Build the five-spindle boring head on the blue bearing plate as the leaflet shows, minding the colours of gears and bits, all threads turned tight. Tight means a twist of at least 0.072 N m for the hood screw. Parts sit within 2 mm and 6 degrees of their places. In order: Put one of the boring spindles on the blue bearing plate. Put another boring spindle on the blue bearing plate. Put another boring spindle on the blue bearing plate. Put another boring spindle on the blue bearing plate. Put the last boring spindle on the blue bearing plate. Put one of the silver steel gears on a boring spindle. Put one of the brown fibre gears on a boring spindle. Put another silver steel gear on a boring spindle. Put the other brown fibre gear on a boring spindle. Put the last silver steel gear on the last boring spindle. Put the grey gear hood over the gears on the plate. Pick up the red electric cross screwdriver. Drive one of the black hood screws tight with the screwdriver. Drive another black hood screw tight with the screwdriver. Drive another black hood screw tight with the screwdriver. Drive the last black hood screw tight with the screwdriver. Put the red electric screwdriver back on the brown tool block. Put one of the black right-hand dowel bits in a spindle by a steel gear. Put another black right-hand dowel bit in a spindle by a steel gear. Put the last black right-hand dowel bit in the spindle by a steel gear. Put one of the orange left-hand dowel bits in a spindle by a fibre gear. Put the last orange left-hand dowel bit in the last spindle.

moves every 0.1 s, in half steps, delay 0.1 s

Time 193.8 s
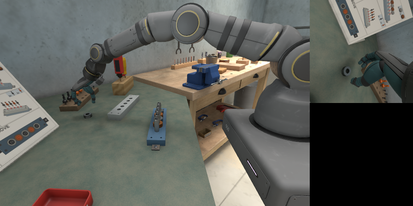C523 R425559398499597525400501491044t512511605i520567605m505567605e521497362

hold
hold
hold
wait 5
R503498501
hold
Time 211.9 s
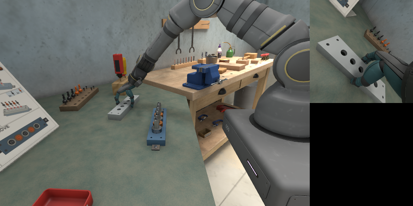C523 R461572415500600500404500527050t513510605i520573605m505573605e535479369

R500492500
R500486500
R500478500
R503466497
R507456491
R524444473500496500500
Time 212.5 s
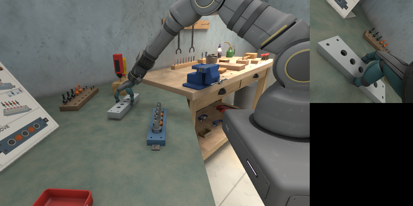C523 R462568415500600500404500527050t513510605i520573605m505573605e535478368

R541438453500494500500
R567442427500490500500
R583452408500488500500
R594460397500488500500
R597464393500488500500
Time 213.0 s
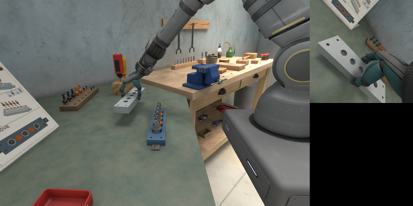C523 R474557402500600501402499521050t513510605i520573605m505573605e546464361

R595466394499488498500
R592470397499486498500
R581478408499488498500
R568490424499490498500
R546502449
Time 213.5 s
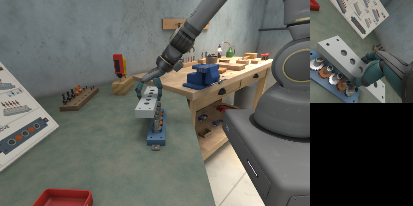C523 R493551380499600502401499512050t513510605i520573605m505573605e566453346

R527512472
R511510489
R503506497
hold
R500498500500498500500
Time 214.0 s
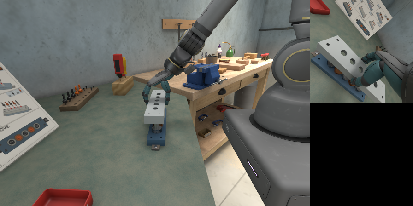C523 R498553374500600501401500511050t513510605i520573605m505573605e571451342

hold
hold
hold
R500504500497498499500
R501510497497496497500
R501516497
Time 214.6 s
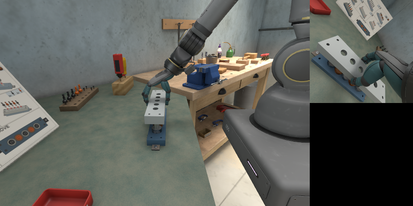C523 R498553374500600501400500510050t513510605i520573605m505573605e571451342

R502518499
R500516500
R500514500
hold
R500502500
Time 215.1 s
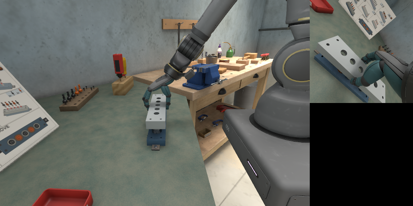C523 R499557374501600500400501508050t513510605i520573605m505573605e568452345

hold
hold
hold
hold
hold
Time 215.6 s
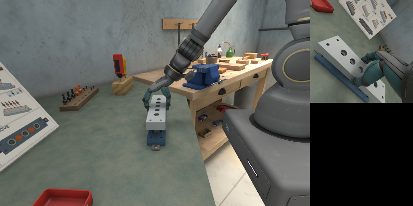C523 R499558374501600500400501508050t513510605i520573605m505573605e567452345

R500498500
R500500500500502500500
R500504500
R498506501
R499508503
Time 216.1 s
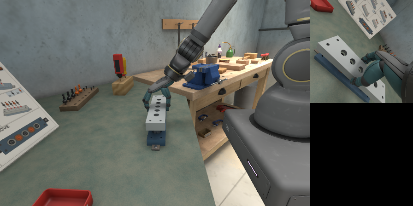C523 R499558374501600500400502509050t513510605i520573605m505573605e567452345

R499508503
hold
R500502500
hold
hold
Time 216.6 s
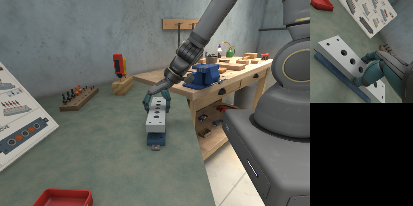C523 R498560374501600500400501509050t513510605i520573605m505573605e566453347

hold
R500502500
R500508500
R500518500
R500524500
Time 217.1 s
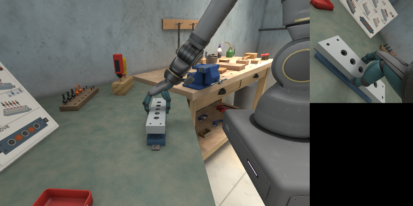C523 R499561374502600500400502509050t513510605i520573605m505573605e565453347

R500524500
R500518500
hold
hold
R500498500
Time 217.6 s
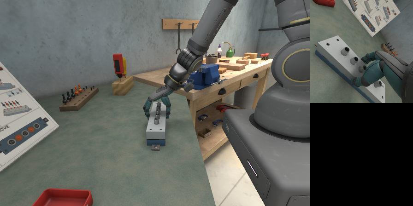C523 R499566374502600500400502509050t513510605i520573605m505573605e562454350

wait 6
R498498501
R498500501
hold
hold
R500498500
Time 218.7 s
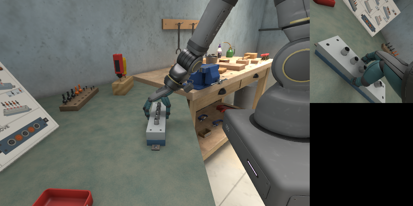C523 R498566374501600500400501509050t513510605i520573605m505573605e561454350

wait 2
R500502500t500514498i499493500m500493499
Rt500499500i500499500m500499500
Ri500501500m500501500
R500500500t500499500i500502500m500502500
Rt500499500i500502500m500502500
Rt500498500i500503500m500503500
Rt500489500i500508500m500508500
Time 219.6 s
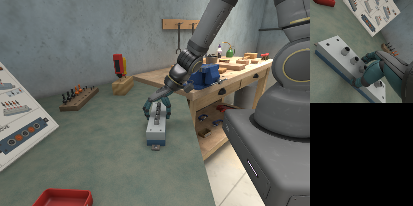C523 R498566374501600500400501509056t513507605i519576605m505576605e561454350

Rt500488500i500508500m500509500
Rt500491500m500505500
Ri500501500m500501500
Ri500499500m500499500
Rt500501500
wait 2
R500490500
R500476500
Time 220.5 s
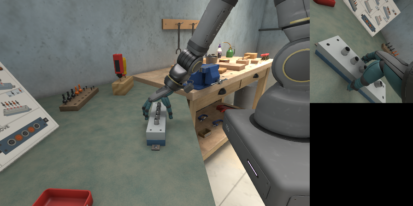C523 R498566374501600500400501509074t513496605i520583605m505583605e561455350

R498448501
R496426502
R484406509501504502500
R470400517501508502500
R455408527500512500500
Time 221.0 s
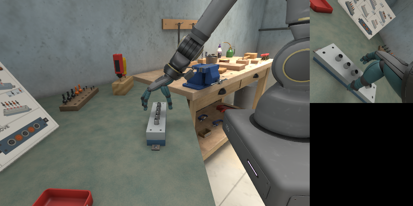C523 R498555374501600500400501509074t513496605i520583605m505583605e569452344

R448426532500514500500
R455452527500512500500
R466470518501508502500
R482484509
R493492503500502500500
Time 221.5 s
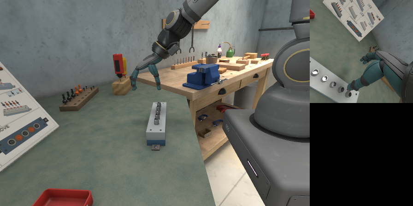C523 R488539380500600500402500518074t513496605i520583605m505583605e571451342

hold
R498500501
hold
hold
Rt514508501i501506498m500503500
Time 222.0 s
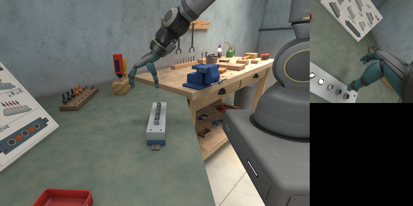C523 R487539380500600500402500518074t513496605i520583605m505583605e570451342

Rt538528496i502518492m500512499
Rt548552482i502527485m499530493
Rt533568466i502530479m499537485
Rt501565462m498531483
Rm499515490
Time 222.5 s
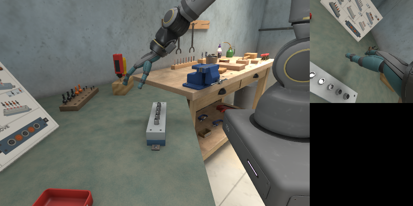C523 R487539380500600500402500518048t567554582i522614588m505617596e570451342

Ri500504496m499507493
Rt492508495
Rt494504498m500499501
Rm500495505
Rt498501500m500493506
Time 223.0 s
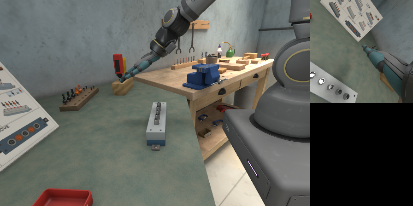C523 R488539380500600500402500518024t548586563i522621581m503625590e570451342

hold
hold
hold
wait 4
B500496500
B500483500
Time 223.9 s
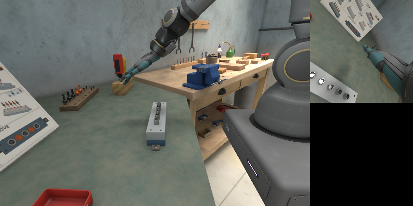C523 R488539380500600500402500518019t548587563i522621581m503616599e570451342

B500467500
B500454500
B500452500
B500459500
B500475500
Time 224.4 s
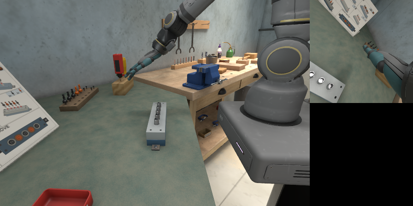C523 R489539397500600500402500519019t548587563i522621581m503616599e572451358

B504489500
B514495500
B528493500
B543489500
B553486501
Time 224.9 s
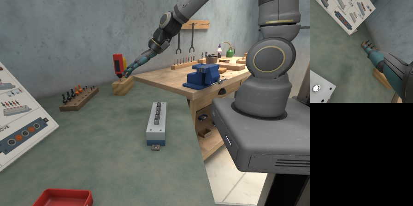C523 R483538405500600501402500518019t548587563i522621581m503616599e567451366

B559484501
B560483500
B557484500
R501500502 B548487500
B536490500
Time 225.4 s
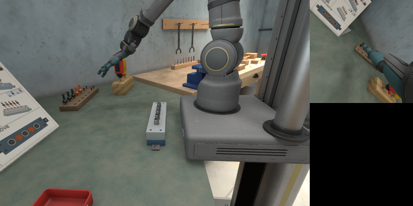C523 R457539415500600500402500518019t548587563i522621581m503616599e540451377

B520494500
hold
hold
hold
hold
